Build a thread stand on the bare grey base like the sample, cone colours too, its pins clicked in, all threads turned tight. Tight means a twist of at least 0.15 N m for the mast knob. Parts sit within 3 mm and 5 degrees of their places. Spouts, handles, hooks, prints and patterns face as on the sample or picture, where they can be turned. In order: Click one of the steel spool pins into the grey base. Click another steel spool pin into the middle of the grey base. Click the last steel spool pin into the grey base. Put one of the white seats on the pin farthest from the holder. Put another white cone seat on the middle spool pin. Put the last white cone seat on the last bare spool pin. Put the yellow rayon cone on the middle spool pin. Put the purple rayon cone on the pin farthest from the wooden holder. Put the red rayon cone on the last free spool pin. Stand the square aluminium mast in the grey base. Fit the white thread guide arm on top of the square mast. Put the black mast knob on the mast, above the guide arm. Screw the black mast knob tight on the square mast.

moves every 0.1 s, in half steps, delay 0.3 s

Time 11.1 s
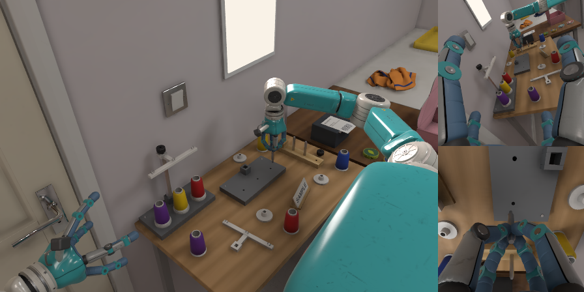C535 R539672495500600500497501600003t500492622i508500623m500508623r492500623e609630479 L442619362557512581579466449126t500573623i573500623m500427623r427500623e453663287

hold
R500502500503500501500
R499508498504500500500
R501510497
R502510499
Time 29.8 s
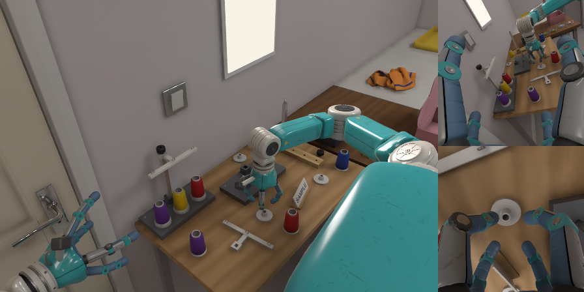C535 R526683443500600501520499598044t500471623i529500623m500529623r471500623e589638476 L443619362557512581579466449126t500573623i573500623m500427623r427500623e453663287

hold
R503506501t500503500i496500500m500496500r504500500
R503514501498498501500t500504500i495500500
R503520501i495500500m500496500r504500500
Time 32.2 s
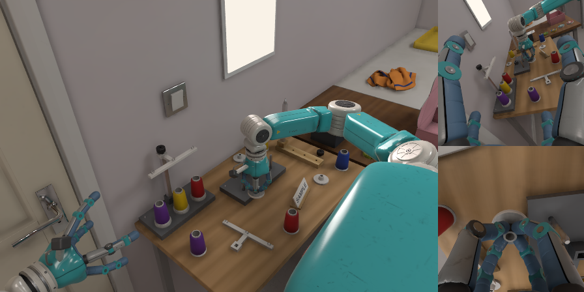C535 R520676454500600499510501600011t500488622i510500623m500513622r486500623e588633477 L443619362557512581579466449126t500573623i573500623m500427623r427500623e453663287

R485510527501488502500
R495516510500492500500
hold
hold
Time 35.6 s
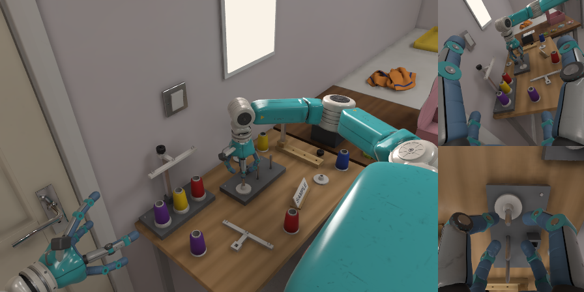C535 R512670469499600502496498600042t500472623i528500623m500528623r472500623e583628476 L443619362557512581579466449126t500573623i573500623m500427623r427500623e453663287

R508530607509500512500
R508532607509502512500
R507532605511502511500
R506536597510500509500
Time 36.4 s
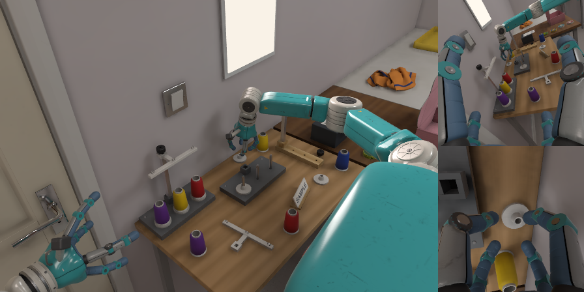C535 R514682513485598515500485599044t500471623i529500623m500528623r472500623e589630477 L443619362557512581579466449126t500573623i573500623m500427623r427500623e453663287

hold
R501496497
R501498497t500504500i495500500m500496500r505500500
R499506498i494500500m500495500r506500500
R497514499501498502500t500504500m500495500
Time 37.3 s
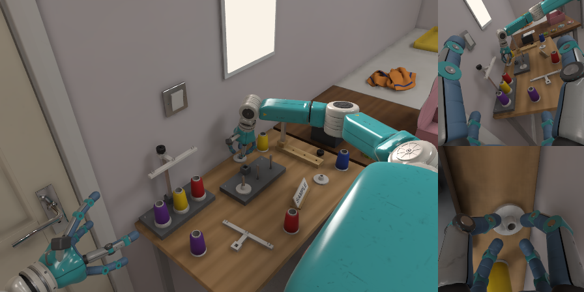C535 R512689516482597517500483598035t500475623i524500624m500524623r477500623e587634476 L443619362557512581579466449126t500573623i573500623m500427623r427500623e453663287

Rt500506500i494500500m500494500r506500500
R501504502t500505500i494500500m500494500r506500500
Rt500505500i494500499m500499499r506500499
R502502499t500505500i493500499m500500499r501500499
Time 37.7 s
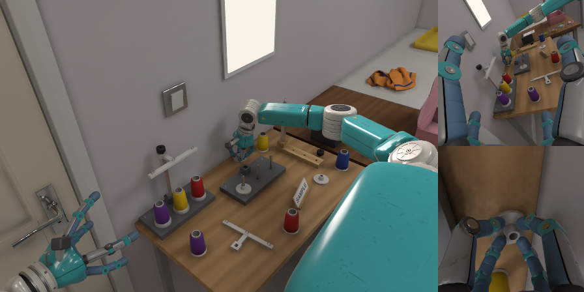C535 R511693517482597517500483598023t500482623i517500624m500519623r483500624e586636475 L443619362557512581579466449126t500573623i573500623m500427623r427500623e453663287

Rt500504500i498500499
R501496497t500504500
R501476497497500499500t500500499i496500498m500498499r502500499
R504452494496500495500t500504498i488500495m500490496r510500496
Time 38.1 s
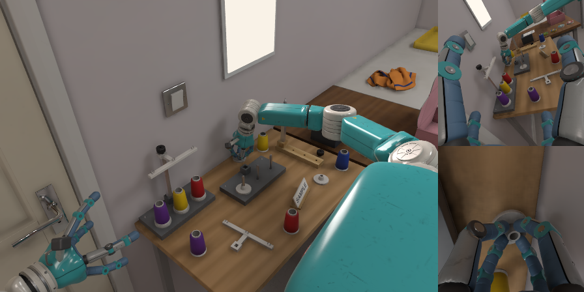C535 R511693517482597517500482598016t500489623i513500624m500518623r487500623e586636475 L443619362557512581579466449126t500573623i573500623m500427623r427500623e453663287

R512438471495500493500t500509494i482500490m500483491r517500491
R521436444493500492500t500508496i484500492m500485493r515500493
R530442428490500491500e536482509
R533448420490500491500t500507496i484500491m500484492r516500491
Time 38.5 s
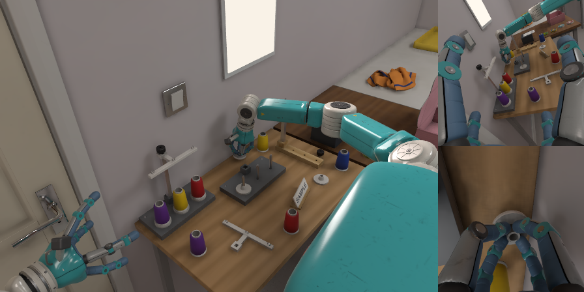C535 R512687516484598515500484599013t500490622i511500623m500517623r487500623e585634476 L443619362557512581579466449126t500573623i573500623m500427623r427500623e453663287

R532452418490498491500t500509495i482500489m500482491r518500490
R532450418490498491500t500510494i480500488m500481490r519500488
R532452418490500491500
R530460424490500491500
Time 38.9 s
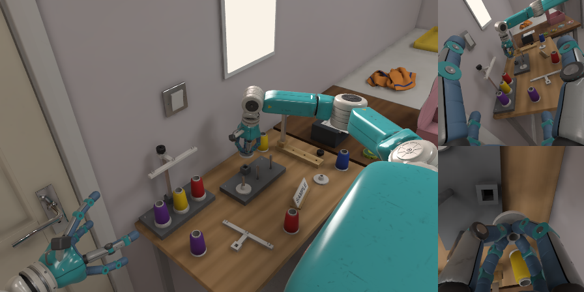C535 R518676500491599509498491600011t500492622i511500623m500516623r488500623e592629478 L443619362557512581579466449126t500573623i573500623m500427623r427500623e453663287

R520488447492498490500r519501488
R511516472493498492500r519501488
R505520490
hold
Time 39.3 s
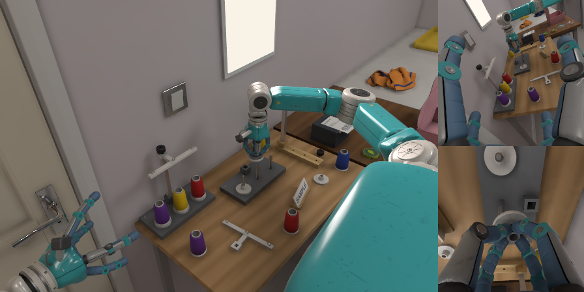C535 R524667483497600503497497600011t500492622i511500623m500516623r488500622e597625479 L443619362557512581579466449126t500573623i573500623m500427623r427500623e453663287

hold
hold
R500498496507500506500
R503500492513500512500
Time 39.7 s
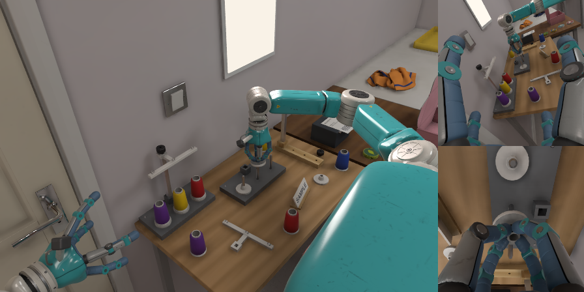C535 R525671481500600500496500600011t500492622i511500623m500516623r488500622e597626479 L443619362557512581579466449126t500573623i573500623m500427623r427500623e453663287

R505502491513500512500t500509495i480501488m499480489r519501488
R502506495510500509500i480501488m499480489r519501488
R499512498i480502488m499480489r519501488
R502518499503500501500i480502488m499480489r519502488
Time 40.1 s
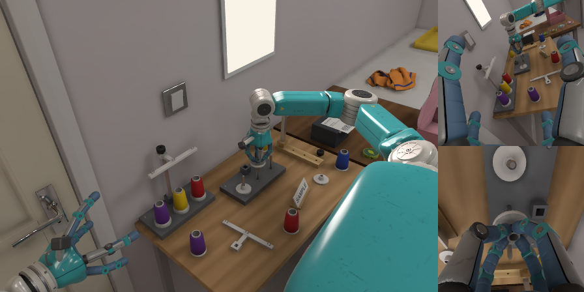C535 R525671481494600506497494600011t500492622i511500623m500516623r488500622e600626479 L443619362557512581579466449126t500573623i573500623m500427623r427500623e453663287

R501528497i480502488m499480489r519502488
R501536497i480502488m499480489r519502488
R502540499i480502488m499480489r519502488
R502542499i480502488m499480489r519502488
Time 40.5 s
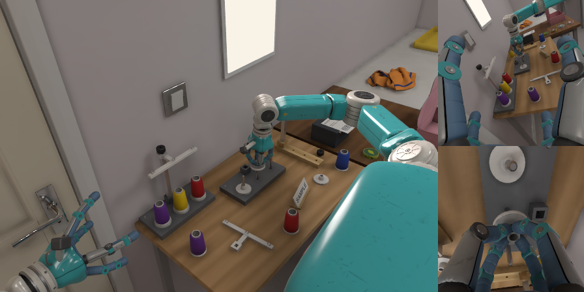C535 R525675480492599510497490599011t500492622i511500623m500516623r488500622e602628479 L443619362557512581579466449126t500573623i573500623m500427623r427500623e453663287

R501536497i480502488m499480489r519502488
R501528497i480502488m499480489r520502488
R502520499i480502488m499480489r520502488
R502514499i480502488m499480489r520502488
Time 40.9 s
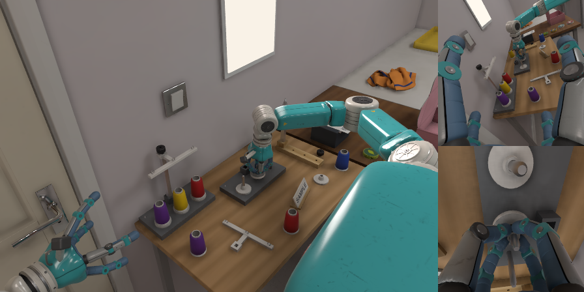C535 R525684480492599510497490599011t500492622i511500623m500516623r488500622e602632479 L443619362557512581579466449126t500573623i573500623m500427623r427500623e453663287

R502506499i480502488m499480489r520502488
Rt500508495i481502488m499480489r519502488
Ri481503488m499480489r519502488
Ri481503488m499480489r519503488
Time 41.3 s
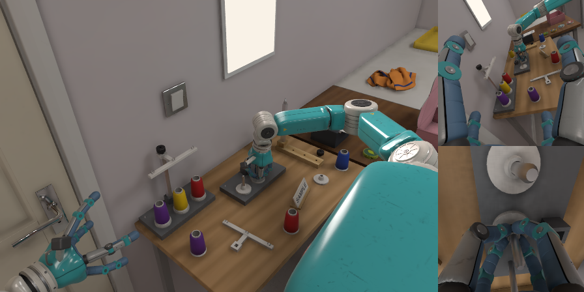C535 R525688480492599510497490599011t500492622i511500623m500516623r488500622e602634478 L443619362557512581579466449126t500573623i573500623m500427623r427500623e453663287

Rt500506496i485502491m499485492r515502491
R502498499t500502499i495501498m500495498r505501498
Rt500499500i501500500m500501500r499500500
Rt500498500i502500500m500502500r498500500
R502496499t500497500i503500500m500503500r497500500
R502492499t500496500i504500500m500504500r496500500
R503484497t500486501i514500499m500512500r487500500
R504466494t500484501i515500499m500513500r487500500
R504444494t500486501i512500500m500508500
R504424494500502500500m500502500
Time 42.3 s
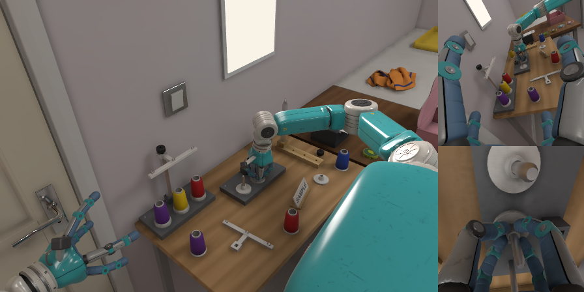C535 R525687480492599510497490599019t500488622i515500623m500521623r484500623e602634478 L443619362557512581579466449126t500573623i573500623m500427623r427500623e453663287

R512418493498504501500
R539438495497508499500
R571468500494510496500t500499500i501500500r499500500
R592500505494512496500
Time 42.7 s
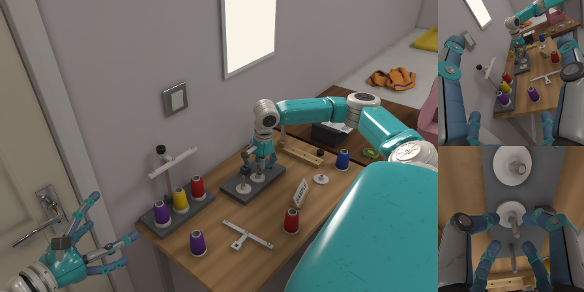C535 R526675479492599510498490599044t500472623i528500623m500530623r473500623e603629479 L443619362557512581579466449126t500573623i573500623m500427623r427500623e453663287

R601518505495512498500
R603524505495512498500
R604524506494512496500
R604524506494512496500
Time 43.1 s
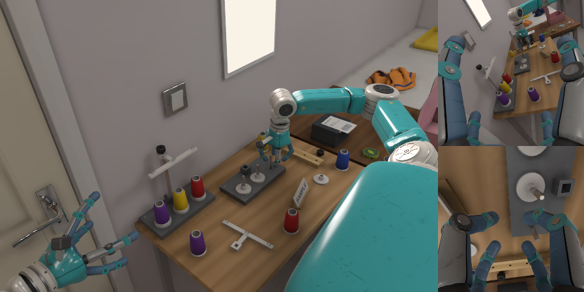C535 R542671479494600507505493600044t500471623i528500623m500529623r472500623e614623479 L443619362557512581579466449126t500573623i573500623m500427623r427500623e453663287

R602524507494512496500
R600526508494512496500
R593530506497512497500
R563536503497510497500
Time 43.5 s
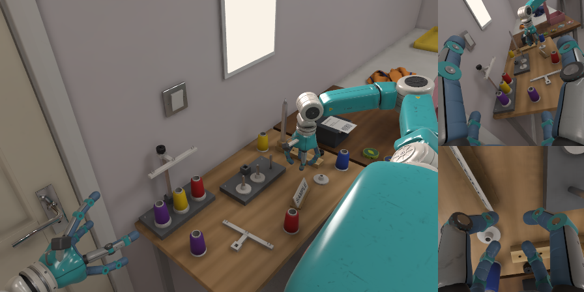C535 R564677480497600504514497599044t500471623i529500623m500529623r471500623e635615473 L443619362557512581579466449126t500573623i573500623m500427623r427500623e453663287

R530538501497508497500
R509526501
hold
hold
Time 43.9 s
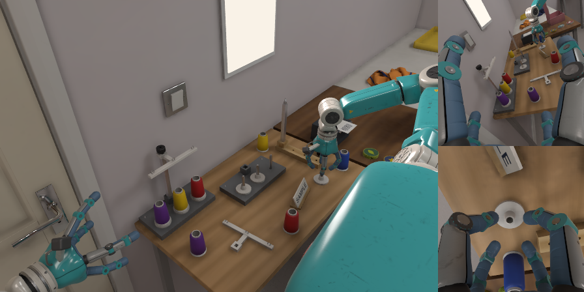C535 R580684481500600501522499598044t500471623i529500623m500529623r471500623e646605466 L443619362557512581579466449126t500573623i573500623m500427623r427500623e453663287

hold
hold
hold
R499506498t500505500i495500500m500496500r504500500
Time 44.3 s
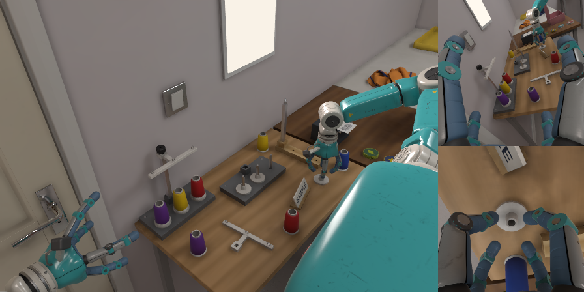C535 R580686481500600500523500597044t500471623i529500623m500529623r471500623e646606466 L443619362557512581579466449126t500573623i573500623m500427623r427500623e453663287

R497514499
R500522500t500505500i495500500m500496500r504500500
R500522500t500505500i495500500m500496500r504500500
R501520497t500505500i495500500m500496500r504500500
R501516497t500505500i495500500m500496500r504500500
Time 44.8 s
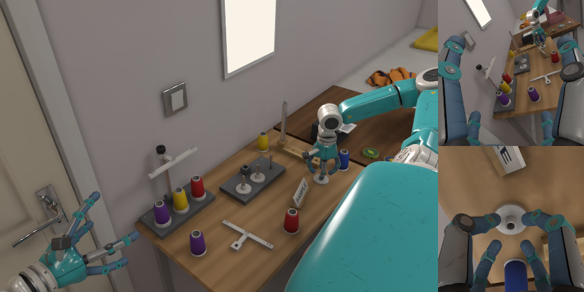C535 R580689481500600500523500597037t500475623i525500623m500526623r474500623e646608467 L443619362557512581579466449126t500573623i573500623m500427623r427500623e453663286

Rt500505500i495500500m500496500r504500500
R500502500t500505500i495500500m500496500r504500500
Rt500505500i495500500m500495500r504500500
Rt500505500i494500500m500495500r505500500
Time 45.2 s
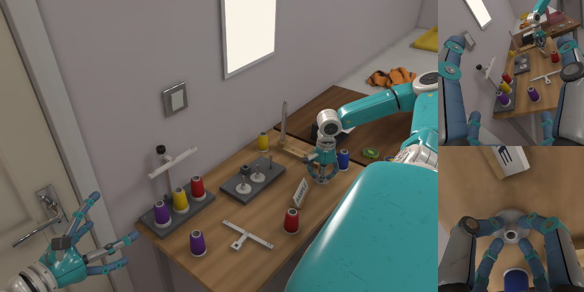C535 R580693481500600500523500597028t500481623i520500623m500522623r478500623e645610468 L443619362557512581579466449126t500573623i573500623m500427623r427500623e453663287

R502496499t500505500i494500500m500495500r505500500
Rt500505500i494500500m500495500r505500500
Rt500505500i494500500m500495500r505500500
R500494500t500501499i497500498m500498499r501500499
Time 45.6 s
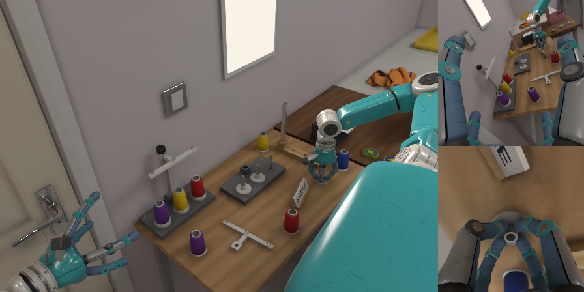C535 R580693481500600500523500597017t500487623i515500624m500517623r483500623e645611468 L443619362557512581579466449126t500573623i573500623m500427623r427500623e453663287

R500472500t500506496i490500494m500491495r508500495
R493448503t500511493i483500489m500483490r516500491
R463438510t500514492i480500488m500480488r520500489
R431440521
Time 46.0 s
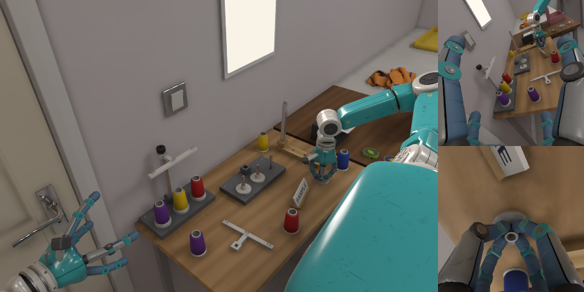C535 R580693481500600500523500597014t500488624i512500624m500516624r484500624e645611468 L443619362557512581579466449126t500573623i573500623m500427623r427500623e453663287

R412446528i482500489
R406450528m500480489r519500489
R406452528
R406452528
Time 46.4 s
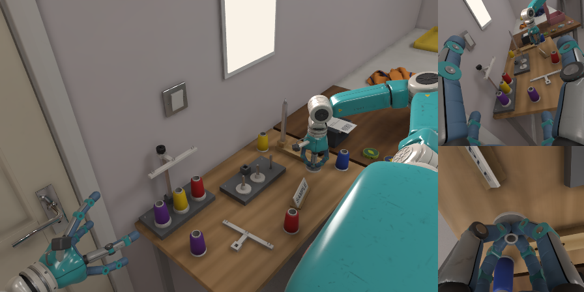C535 R570680485500600500523500597011t500491622i510500622m500515623r486500623e641612470 L443619362557512581579466449126t500573623i573500623m500427623r427500623e453663287

R408454528
R413460526
R438490518
R468518511
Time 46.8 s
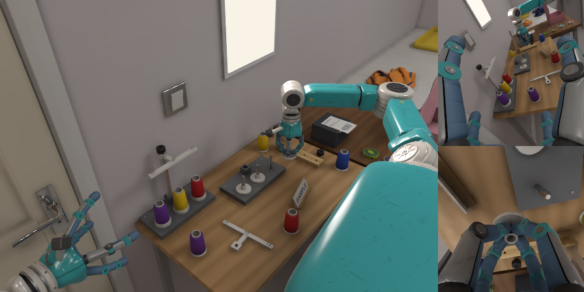C535 R550670491500600500523500597011t500491622i510500622m500515623r486500623e623622477 L443619362557512581579466449126t500573623i573500623m500427623r427500623e453663286

R489518504
hold
hold
Rt500511493i483501490m499480488r520501489
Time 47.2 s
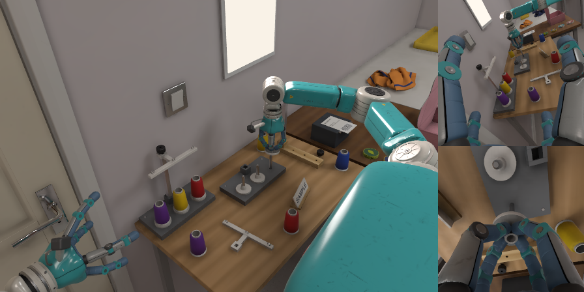C535 R538670495500600500523500597011t500491622i510500622m500515623r486500623e608625479 L443619362557512581579466449126t500573623i573500623m500427623r427500623e453663286

R502500499i483501490m499480488r520501489
R500506496504500499500i483501490m499480488r520501489
R498512494505500496500i483501490m499480488r519501489
R499516496i483501490m498480488r519501489
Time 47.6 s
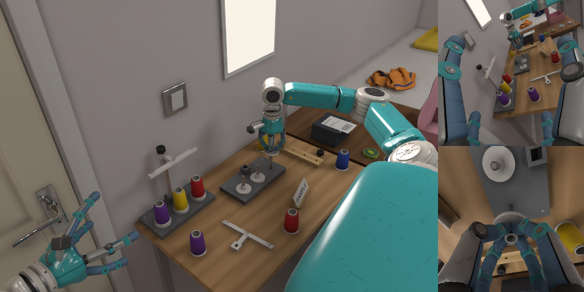C535 R538670495500600500523500597011t500491622i510500623m500515623r486500623e608625479 L443619362557512581579466449126t500573623i573500623m500427623r427500623e453663286

R499518498502500499500i483501490m498480488r519501489
R502528499i483501490m498480488r519501489
R501536497i483501490m498480488r519501489
R502540499i483501490m498480488r519501489
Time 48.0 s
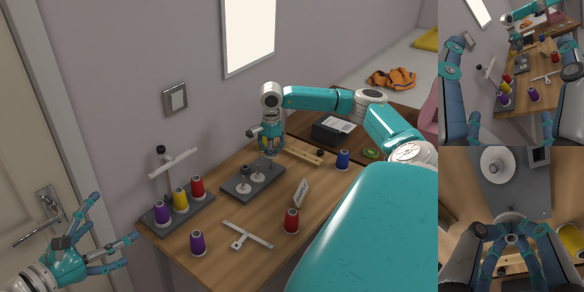C535 R538674494502600502523498597011t500491622i510500623m500515623r486500623e607626479 L443619362557512581579466449126t500573623i573500623m500427623r427500623e453663287

R502540499i483501490m498480488r519501489
R502536499i483501490m498480488r519501489
R499530498i483501490m498480488r519501489
R502520499i483501490m498480488r519501489
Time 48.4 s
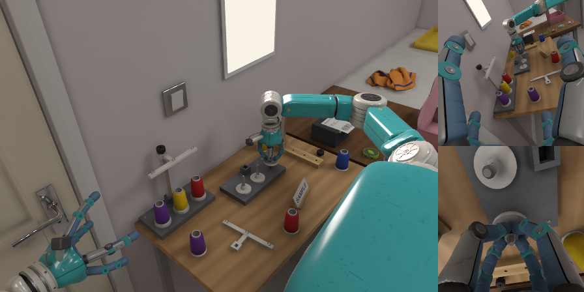C535 R537682494502600502523497597011t500491622i510500623m500515623r486500623e607630479 L443619362557512581579466449126t500573623i573500623m500427623r427500623e453663287

R502514499i483501490m498480488r519501489
Rt499511494i483502490m498480488r520501489
Rt499511494i483502490m498480488r519502489
R502500499500498500500t499511494i483502490m498480488r520502488
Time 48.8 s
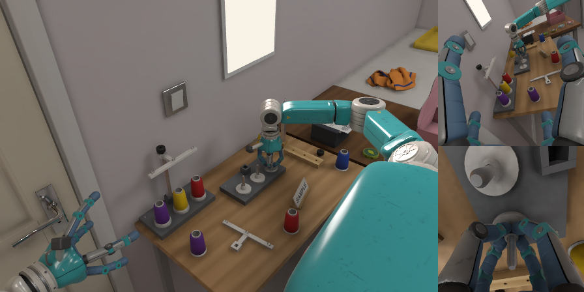C535 R537688494502600502523497597011t500491622i510500623m500515623r486500623e607633478 L443619362557512581579466449126t500573623i573500623m500427623r427500623e453663287

Rt499511494i483502490m498480488r519502489
Rt499511494i483502490m497480488r519502489
Rt499508495i487501493m498484492r515501492
R502498499t500503499i495500498m499494498r505500498
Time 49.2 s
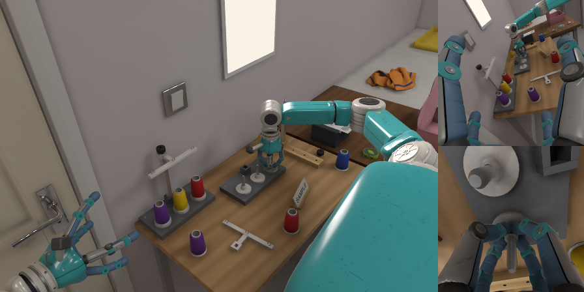C535 R537688494502600503522497597011t500490622i510500623m500515623r486500622e607633478 L443619362557512581579466449126t500573623i573500623m500427623r427500623e453663287

Rt500499500i501500500m500501500r499500500
Rt500498500i502500500m500502500r498500500
R501498497t500497500i503500500m500503500r497500500
R501492497t500496500i504500500m500504500r496500500
R499484498t500486500i515500500m500513500r487500500
R500462500t500479500i522500500m500519500r480500500
